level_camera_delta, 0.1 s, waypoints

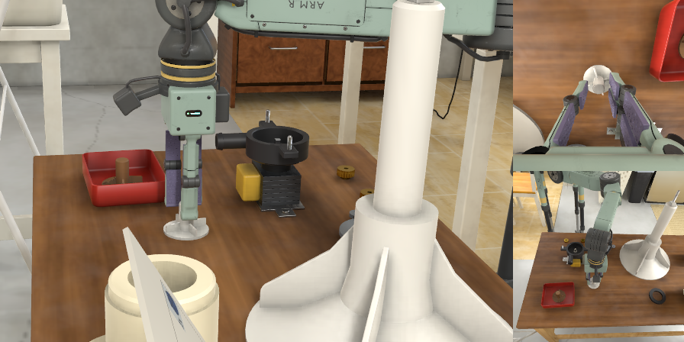R -68 402 961, 0 100 0, -23 0 97, 33. Camera 1106, 2 35 94, 100 -4 0

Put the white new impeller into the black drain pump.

R500504500500499500476
